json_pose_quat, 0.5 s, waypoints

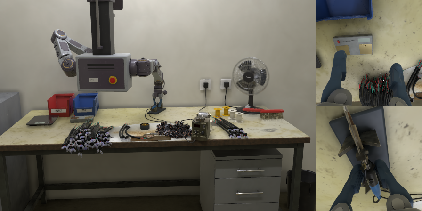R 505 -254 44, -16 5 -99, -32 -95 0, 18. L 259 168 205, 0 0 -100, -18 -98 0, 72. Base. Camera -2047 -537 653, 97 10 -23, 10 -99 -1
{"right": {"position": [0.505, -0.254, 0.044], "rotation": [0.013, -0.984, 0.160, 0.083], "gripper": 0.018}, "left": {"position": [0.259, 0.168, 0.205], "rotation": [0.001, -0.996, 0.088, 0.002], "gripper": 0.072}, "base": [0.000, 0.000, 0.000]}

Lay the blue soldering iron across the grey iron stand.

{"right": {"position": [0.505, -0.254, 0.043], "rotation": [0.013, -0.984, 0.160, 0.082], "gripper": 0.039}, "left": {"position": [0.260, 0.168, 0.204], "rotation": [0.001, -0.996, 0.093, 0.000]}, "base": [0.001, 0.000, 0.000]}
